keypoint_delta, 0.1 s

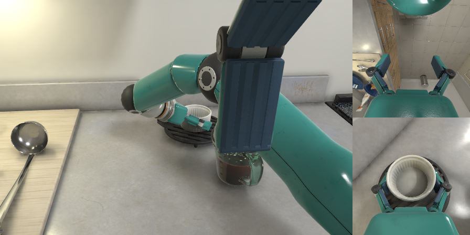R 69 441 829, 69 50 51, 60 0 -80, 87. L 39 84 76, 0 100 0, 11 0 -99, 96. Camera 477, 1 47 89, 100 -2 0

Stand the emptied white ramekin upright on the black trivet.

R499501500496501507507499492 L500500500
